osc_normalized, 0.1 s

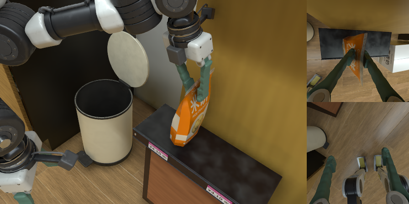R 354 34 593, 10 10 -99, 0 -99 -10, 124. L 692 209 720, 31 -2 -95, 60 -78 21, 16. Camera 527 -262 1142, 9 72 -69, 100 -7 6

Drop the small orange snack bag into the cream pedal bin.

[0.000, 0.000, 0.000, 0.000, 0.000, 0.000, -1.00, -0.104, 0.106, -0.008, 0.003, -0.004, 0.083, 0.77]
